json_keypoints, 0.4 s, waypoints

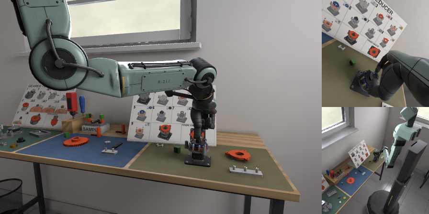R 501 -235 872, 0 0 -100, 100 6 0, 13, tips 23 33 129, 24 77 131, 8 53 80, -13 50 71. Base. Camera -147 -390 1096, 89 42 -17, 43 -90 -1
{"arm": {"points": [500.8, -234.7, 992.2, 484.6, -236.1, 872.2, 517.6, -234.2, 872.3], "thumb": [22.5, 33.1, 129.3], "index": [23.7, 77.4, 131.0], "middle": [7.9, 53.1, 80.1], "ring": [-13.5, 50.5, 70.8]}, "base": [0.0, 0.0, 0.000]}

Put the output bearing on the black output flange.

{"arm": {"points": [501.1, -234.9, 981.2, 490.9, -235.6, 861.2, 510.9, -234.5, 861.2], "thumb": [22.5, 35.9, 127.5], "index": [24.4, 73.0, 129.0], "middle": [8.0, 53.1, 79.6], "ring": [-13.5, 50.5, 69.8]}, "base": [-0.6, 0.0, -0.001]}
